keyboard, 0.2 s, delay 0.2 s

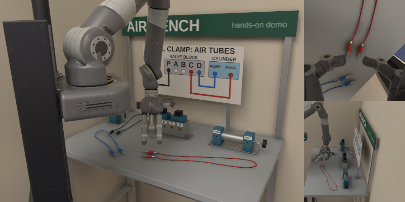R -11 486 1132, 0 99 -12, -2 -12 -99, 33, tips 0 -29 158, 30 123 158, 0 27 160, -30 123 158. Base. Camera 577, -1 28 96, 100 3 0

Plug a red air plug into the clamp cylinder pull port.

> f14 q3
